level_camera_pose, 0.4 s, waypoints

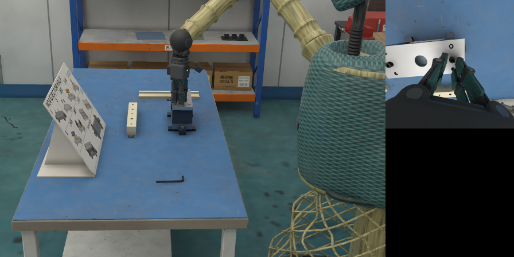R -26 786 2002, -1 100 0, -31 0 -95, 20. Base. Camera 922, 1 42 91, 100 -3 0
R493696750499600500469500405020 B500500500

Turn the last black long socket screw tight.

R494697747500600500555500417020 B500500499
